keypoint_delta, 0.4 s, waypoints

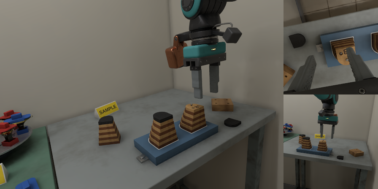R 159 137 443, 1 100 -4, -83 -1 -55, 55. Camera 263, -3 28 96, 99 11 0

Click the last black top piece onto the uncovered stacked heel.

R585570533500499505501501503
